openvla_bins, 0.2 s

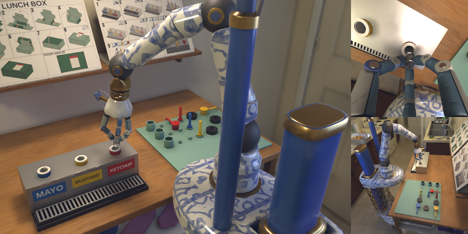R -196 61 1160, -14 84 53, 88 -14 45, 17, tips 0 -17 146, 15 8 146, -14 8 146. Base. Camera 790, 2 -88 -47

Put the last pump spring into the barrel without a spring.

125 130 130 135 122 140 5 128 128 128 128 128 128 128 128 128 128 128 128
